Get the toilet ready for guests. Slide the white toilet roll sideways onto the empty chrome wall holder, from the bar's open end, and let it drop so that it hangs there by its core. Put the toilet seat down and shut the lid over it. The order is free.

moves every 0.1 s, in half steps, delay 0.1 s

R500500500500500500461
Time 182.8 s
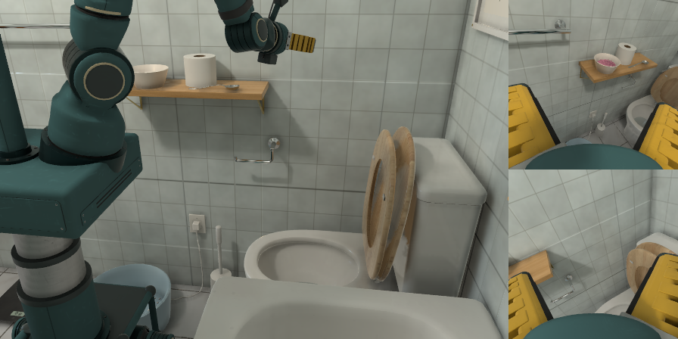C525 R517534509550520584585510448087e456453443 L303517539565521573575500434087e310451453

R498500516497498502500
R495500539491494508500
R492502566485490517500
R491506586481488522500
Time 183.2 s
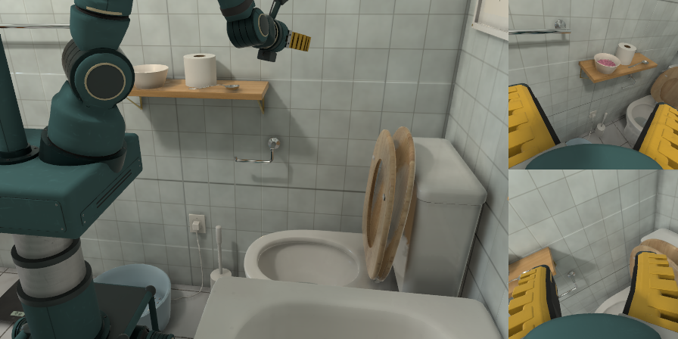C525 R517534515546526585586511450057e456453444 L303517539565521573575500434087e310451453

R490512599479490526500
R489518602479494529500
R488520600480498528500
R487522601480502528500
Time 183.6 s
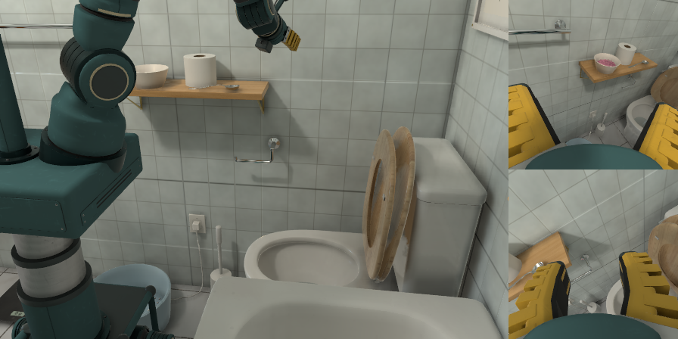C525 R515537536534546582586521453050e460454449 L303517539565521573575500434087e310451453

R485524599481506530500
R483526596483510528500
R481522593482514527500
R477518591481516525500
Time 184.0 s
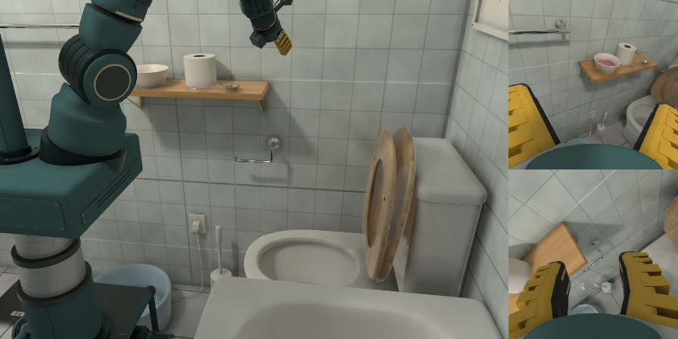C525 R511543558526563573577532445050e468459461 L303517539565521573575500434087e310451453

R474514586481518525500
R468510585482518524500
R466506581481518522500
R459504579479520522500
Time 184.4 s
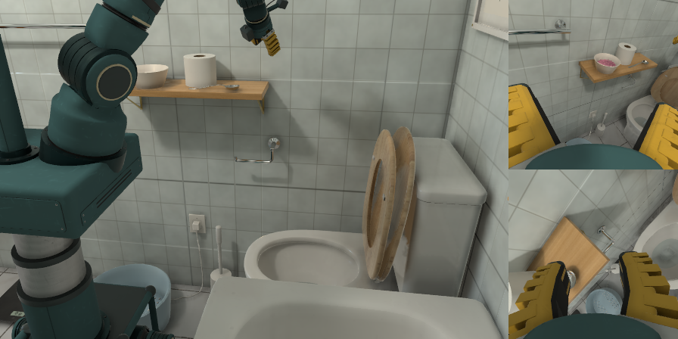C525 R505546577522577559562536430050e474466474 L303517539565521573575500434087e310451453

R454500575477522520500
R447496572479522519500
R444492567478520517500
R437490564478520517500
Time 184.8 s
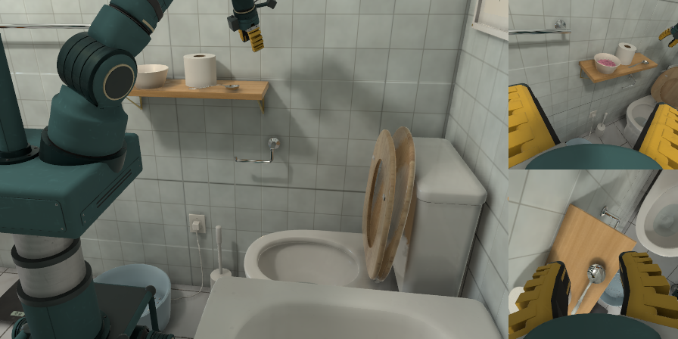C525 R493545594516590540543530415050e472476495 L303517539565521573575500434087e310451453

R432490561477522516500
R426492558477522516500
R421492551477522516500
R415494546477522516500
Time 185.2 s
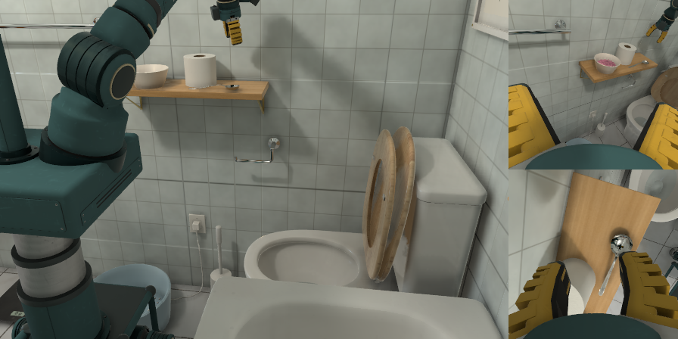C525 R479543606510597524527520406050e467483508 L303517539565521573575500434087e310451453

R409498540477522513500e444562574
R404502534479524512500e441566569
R412506524481522511500
R427510513484518508500
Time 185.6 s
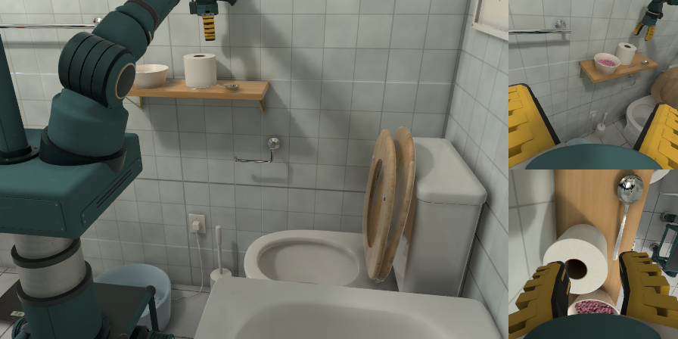C525 R459543614503600506508506401050e454496525 L303517539565521573575500434087e310451453

R454508507491512504500
R481504504497504502500
hold
R502500499
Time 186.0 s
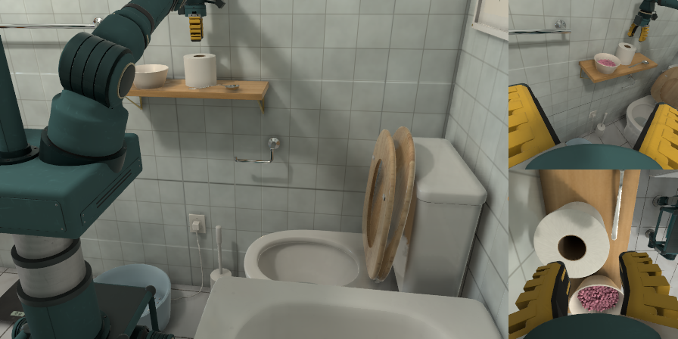C525 R450544615500600500501500400050e446504531 L303517539565521573575500434087e310451453

hold
hold
R502512499
R501532497
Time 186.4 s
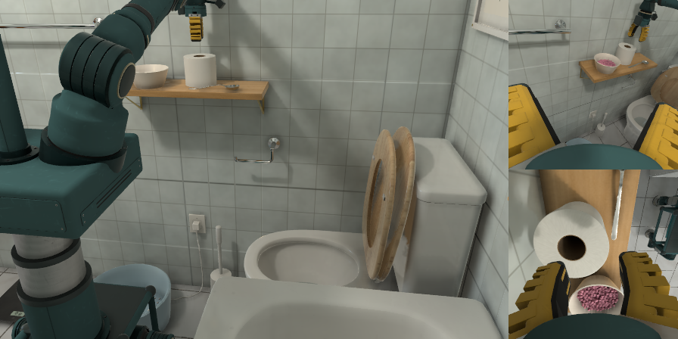C525 R450544615500600500502500400050e446503531 L303517539565521573575500434087e310451453

R499552496
R501568494
R501564494
R499544498
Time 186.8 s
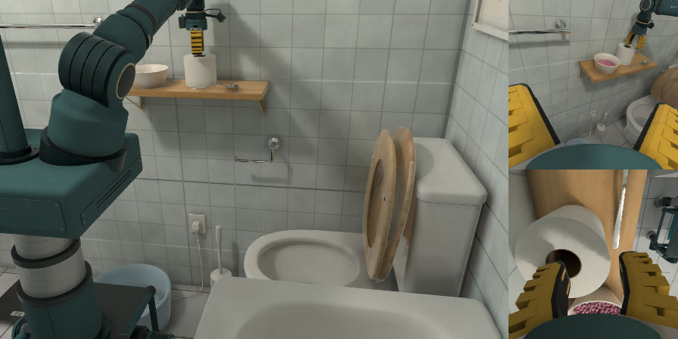C525 R450558614500600500502500400050e451503529 L303517539565521573575500434087e310451453

R500526500
R499520498
R500514500
hold
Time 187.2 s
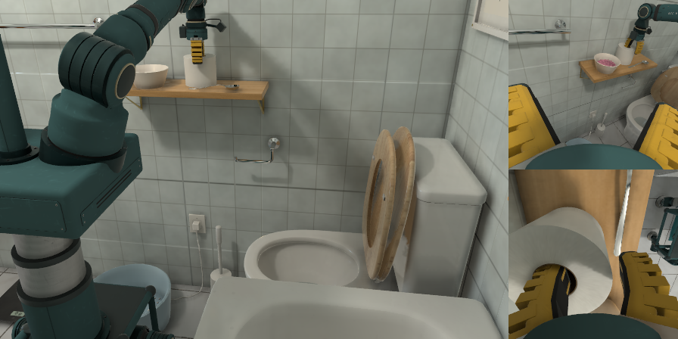C525 R450562614500600500502500400050e452505530 L303517539565521573575500434087e310451453

hold
R500498500500500500460
R500498500500500500460
R500500500500500500460
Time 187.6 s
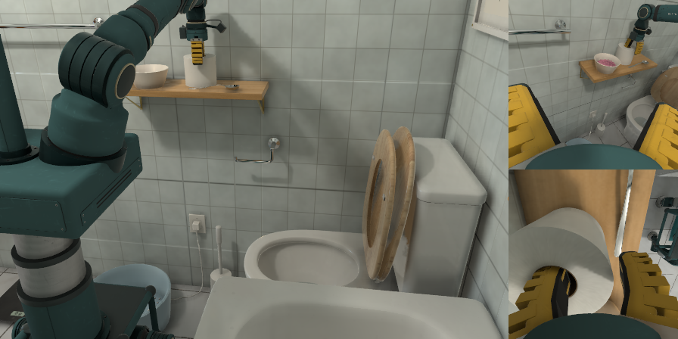C525 R451562614500600500502500400050e452505530 L303517539565521573575500434087e310451453

hold
R500500500500500500462
hold
R498494497
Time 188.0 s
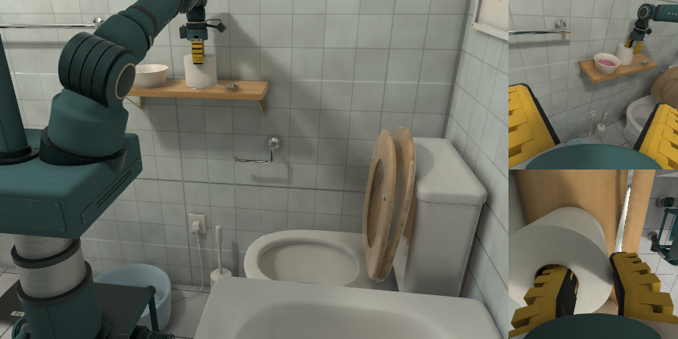C525 R451562614500600500502500400033e452505530 L303517539565521573575500434087e310451453

R497464488
R496440481
R497454485
R498484494
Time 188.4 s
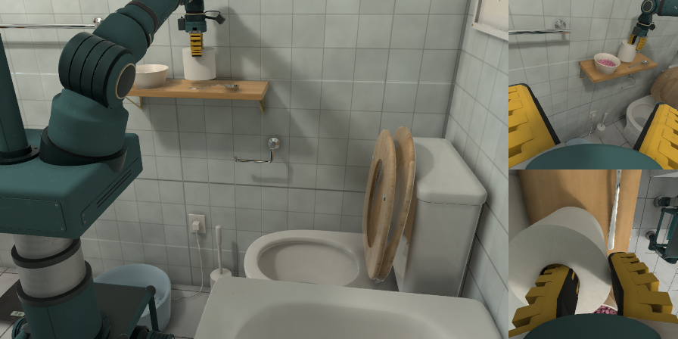C525 R450554611500600500502500400030e453500527 L303517539565520573575500434087e310451453

hold
hold
R494482480497498492500
R487462460496496483500
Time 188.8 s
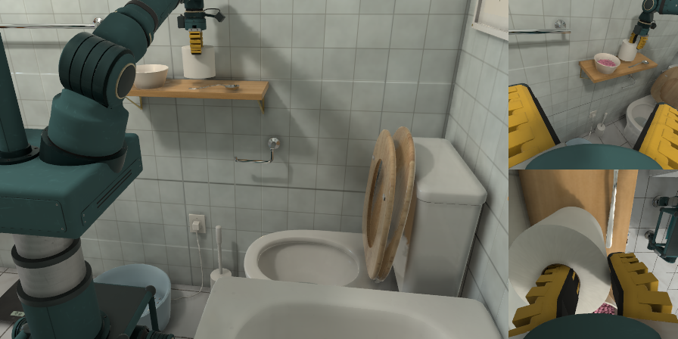C525 R450554610500600499502499400029e453499527 L303517539565521573575500434087e310451453

R480450439492494474500
R479452423489494469500
R477462416489496466500
R478476414489496466500
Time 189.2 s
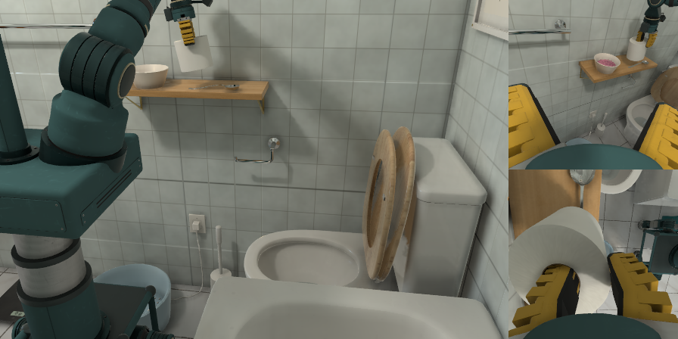C525 R446544596521598494505493400028e451485518 L303517539565521573575500434087e310451453

R478496414489498466500
R478516414491498465500
R479538420492498464500
R482554427494500466500
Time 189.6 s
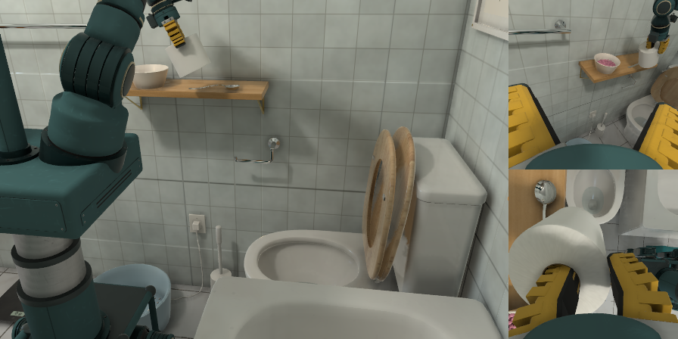C525 R441546576548587489504485401028e445471508 L303517539565520573575500434087e310451453

R484572434494500466500e475506517
R483582444494498466500
R488588457495498465500
R489594466495498465500
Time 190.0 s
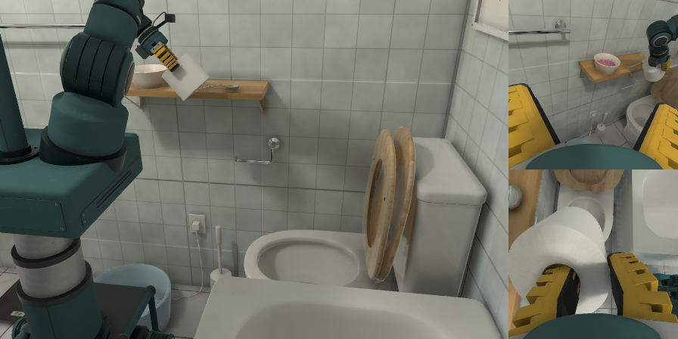C525 R438561564567573486501481402028e441473511 L303517539565521573575500434087e310451453

R491596480495498465500
R495596489496496466500
R498594501498494465500
R501592512498492465500
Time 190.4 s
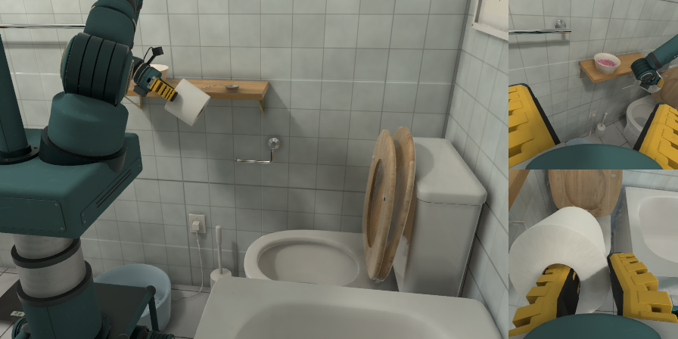C525 R436582560584553486497478402028e429486525 L303517539565521573575500434087e310451453

R505590525499492467500
R513586537501490466500
R519580550502488467500
R522572557503488469500
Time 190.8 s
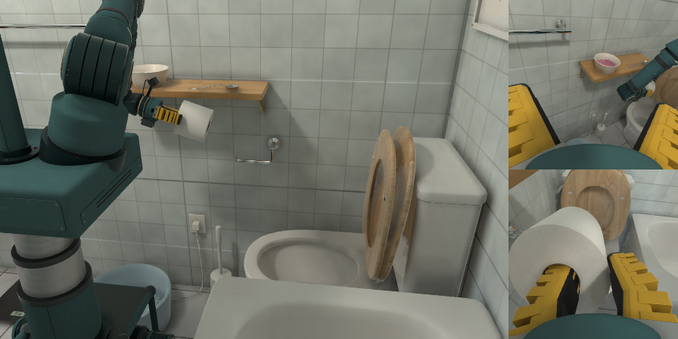C525 R438601567595529491498478402028e416510536 L303517539565521573575500434087e310451453

R523556555505488475500
R520540547505490482500
R512518528503494491500
hold
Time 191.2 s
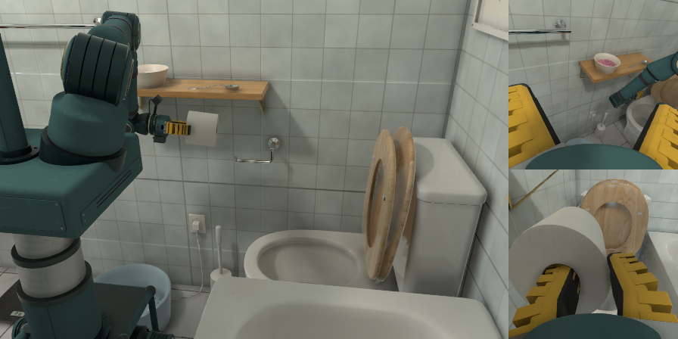C525 R443612577599512499501481402028e410531540 L303517539565521573575500434087e310451453

R501498502
hold
R500500500
R500506500e506508501 L500506500e500506500
R500516500e506518501 L500518500e500518500
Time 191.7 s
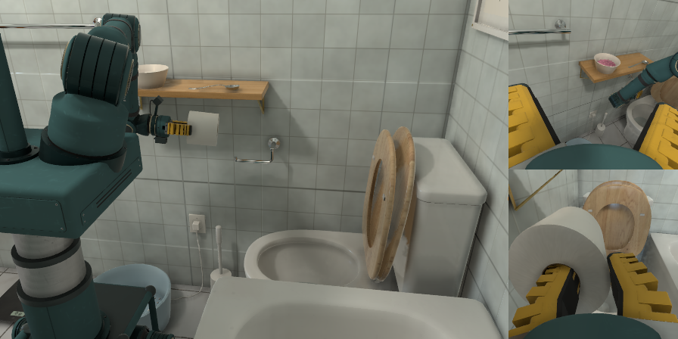C525 R443612578599512500502482402028e409532540 L303517539565521573575500434087e310451453

R500530500e503530501 L500530500e502532499
R500540500e500540500 L500540500e500540500
R500548500e500548500 L500548500e496542505
R500550500e500550500 L500550500e495542506
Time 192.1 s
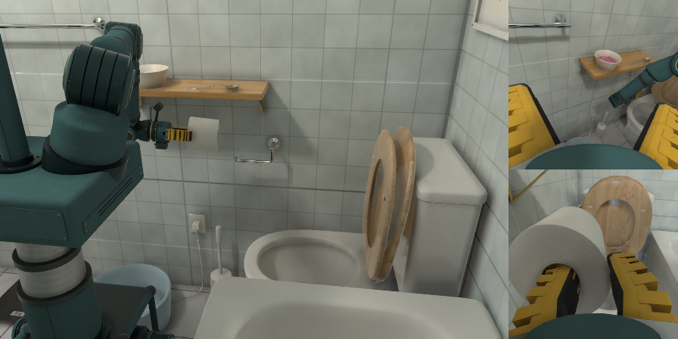C525 R443620578599512499502481402028e410541540 L303525539565521573575500434087e309459454

R500550500e500550500 L500550500e496542505
R500538500e500540500 L500540500e500540500
R502536499e500538500 L500538500e502540499
R500538500e500540500 L500540500e500540500
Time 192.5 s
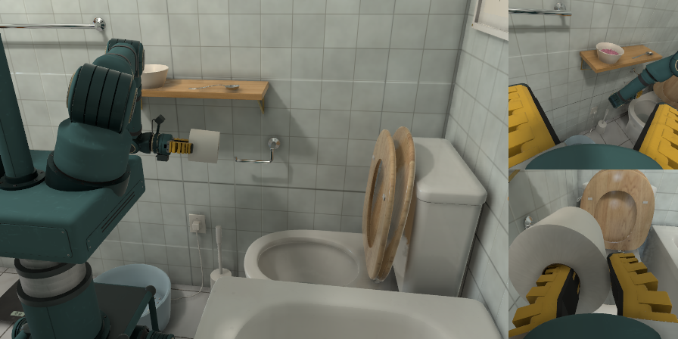C525 R443630578599512499502481402028e410551540 L303535539565520573575500434087e309468455

R500542500e500542500 L500542500e500540500
R500538500e500540500 L500538500e502540499
R500538500e500538500 L499538498e502540499
R500540500e498542501 L499542498e500540500
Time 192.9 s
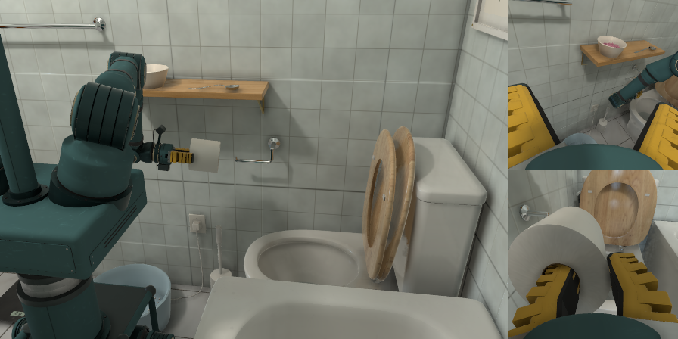C525 R443638578599512499502481402028e410558540 L303543539565520573575500434087e309474455

R500540500e498542501 L500542500e500542500
R500540500e500542500 L501540502e500542500
R500540500e500542500 L500540500e500542500
R500540500e500540500 L500540500e501540497
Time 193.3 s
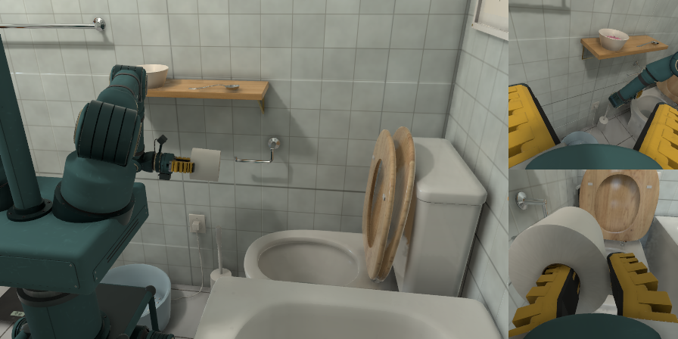C525 R443647578599512499502482402028e410567540 L303552539565520573575500434087e309484455

R500534500e500534500 L500534500e504540495
R500524500e500526500 L500524500e508536490
R500512500 L500512500e504522492
hold
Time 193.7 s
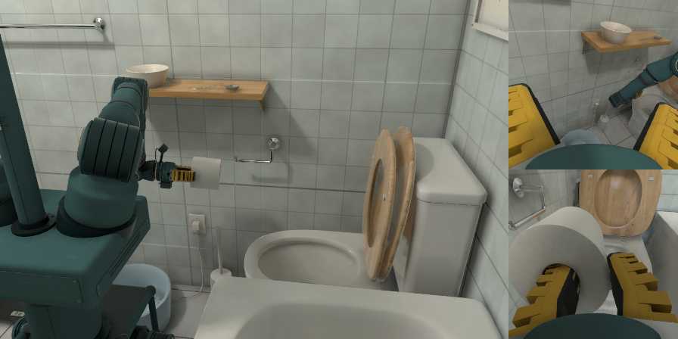C525 R443654578599512500502482402028e410574540 L303559539565521573575500434087e310492454

hold
hold
hold
R505500521504500499500
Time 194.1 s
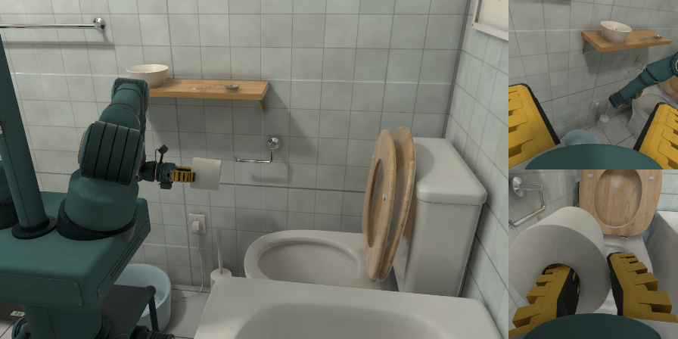C525 R443654578599512499502482402028e410575540 L303559539565521573575500434087e310493453

R509498545507498500500
R513498566510498500500 L500500500
R517498578513496498500
R517498582514496500500
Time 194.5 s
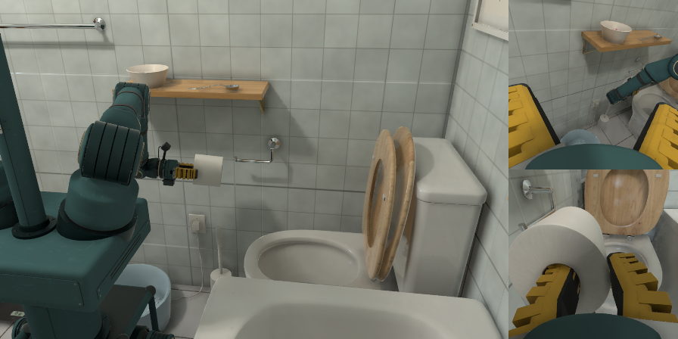C525 R445654586599512500502486401028e411579540 L303559539565521573575500434087e310493453

R517498582514496500500
R523498576514496500500
R527500564512496499500
R533500538507498500500
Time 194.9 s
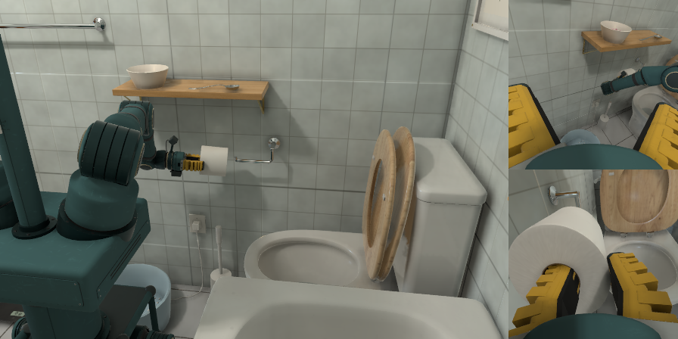C525 R449654604599512503504496400028e413592540 L303559539565521573575500434087e310493453

R538502513
R542502501502502499500
R548506499502504499500
R553508500500504500500
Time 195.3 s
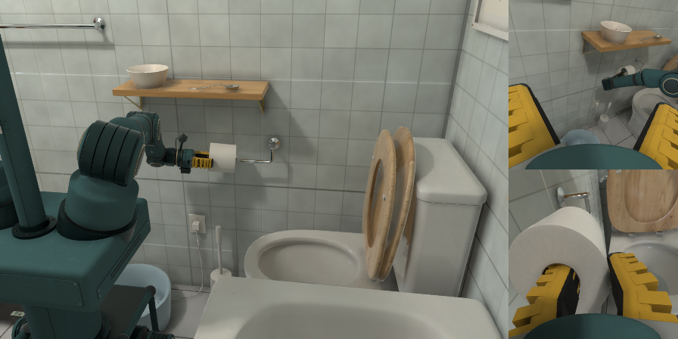C525 R457654609599512503503500400028e417599539 L303559539565521573575500434087e310493453

R556508501500504500500
R552506501
R547506502501502497500
R534504501
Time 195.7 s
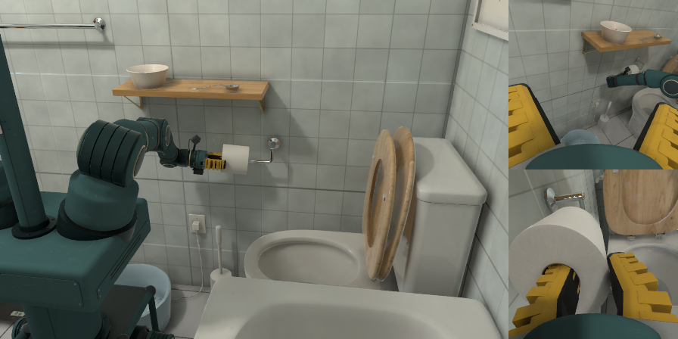C525 R469656609599512501501500400028e423603538 L303559539565521573575500434087e310493453

R523504499
R512500499500500500500
hold
hold
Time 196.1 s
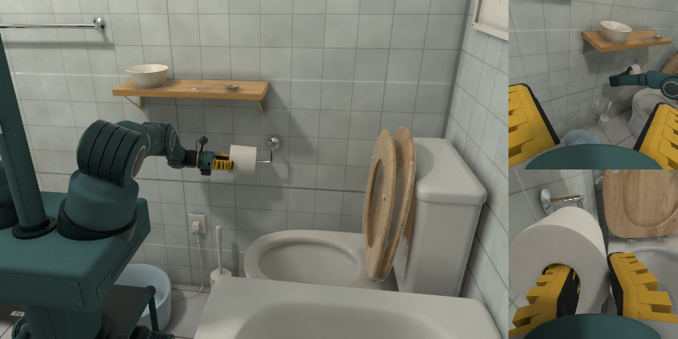C525 R474656609599511500500500400028e426606537 L303559539565521573575500434087e310493453

R500500500500500500521
hold
hold
hold
R498502501
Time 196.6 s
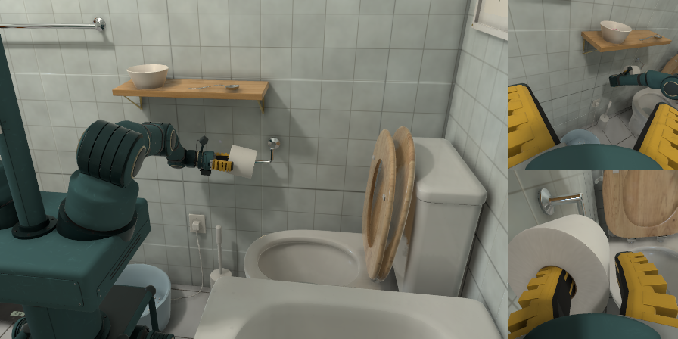C525 R474656609599511500500500400046e426606537 L303559539565521573575500434087e310493453

R489506502500496500500
R481512504500494500500
R472508505502496499500
R467504501501498497500
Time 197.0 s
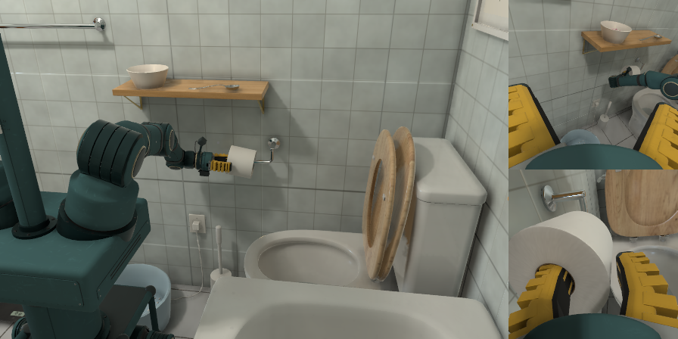C525 R472658609599511502502500400046e424606537 L303559539565521573575500434087e310493453

R472498490499502496500
R483500478499508496500
R497498471500510493500
R509500470500510493500
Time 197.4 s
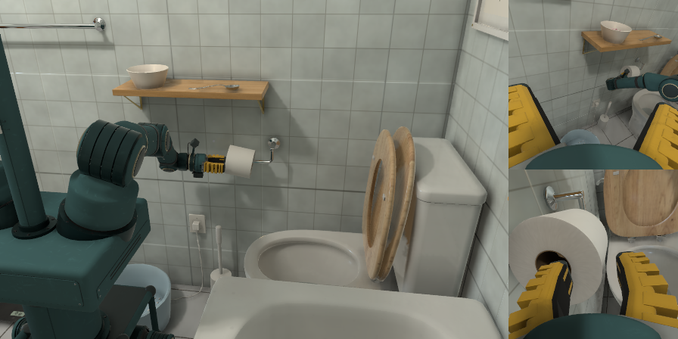C525 R467658607600509500500500400046e421606537 L303559539565521573575500434087e310493453

R521498478
R533500487501504497500
R534500494
R533500495501502497500
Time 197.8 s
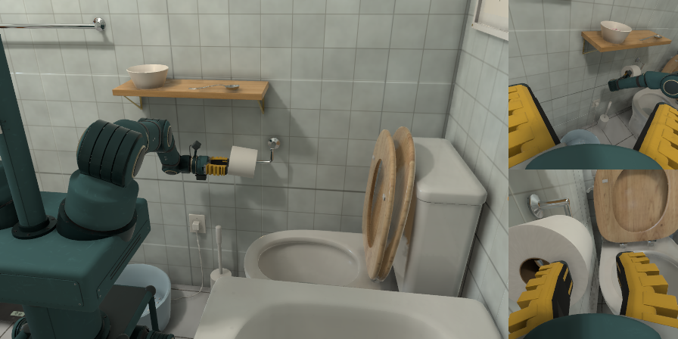C525 R471658603600505496496500400046e424604538 L303559539565520573575500434087e310493453

R530498494
R527500494
R518500498
hold
